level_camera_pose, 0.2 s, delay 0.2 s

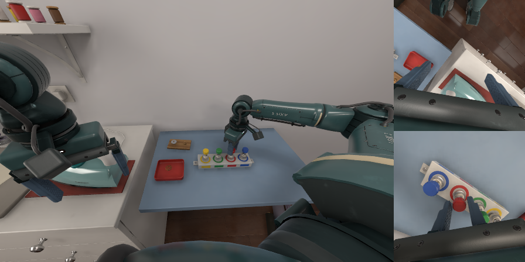R 155 410 404, 0 100 0, -64 0 -77, 32. L -215 247 154, 0 100 0, -88 0 -48, 110. Base. Camera 494, 0 61 80, 100 0 0
R539603351500600500436500423032 L446562288500600500412500452110 B500500500

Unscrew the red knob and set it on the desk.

R539603351500600500405500470032
